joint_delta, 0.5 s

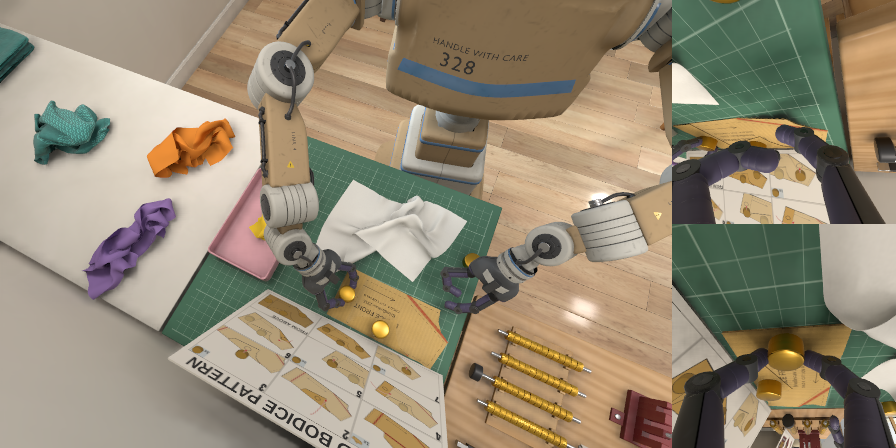R joints 102 19 -125 52 -38 38 -17, 588 -193 803, 17 44 -88, -93 36 0, 28, tips 0 -21 146, 0 24 146. L joints 83 16 -80 77 -56 -19 20, 558 28 819, 44 -43 -79, 55 82 -15, 0, tips 0 0 146, 0 -12 108. Torso joints 385. Base. Camera 674 -141 1522, -32 -15 -94, -24 97 -7

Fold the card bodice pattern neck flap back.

R500500500500500500500485t500521491i500469486 L476495487479534495471500t500501500i500499501
